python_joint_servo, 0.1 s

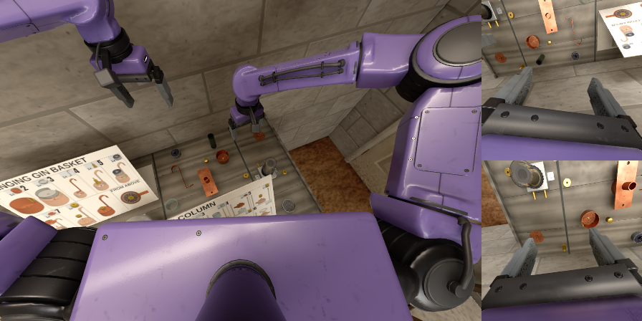R joints 118 19 59 102 -44 -78 70, 455 -36 260, -1 -1 -100, -38 92 0, 88. L joints 153 48 45 111 -20 -103 78, 437 224 439, 0 0 -100, 0 100 0, 94. Torso joints 824. Base. Head -2 66. Camera 110 -2 757, 41 -2 -91, -4 -100 0
right.servo_j([2.053, 0.334, 1.025, 1.781, -0.776, -1.362, 1.223])
right.gripper.move(0.088)
left.servo_j([2.666, 0.830, 0.786, 1.936, -0.351, -1.797, 1.354])
left.gripper.move(0.094)
torso.move(0.824)
base.move(0.000, 0.000, 0.000)
head.move(-0.041, 1.144)

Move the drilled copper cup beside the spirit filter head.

right.servo_j([1.889, 0.162, 1.024, 1.628, -0.895, -1.276, 1.156])
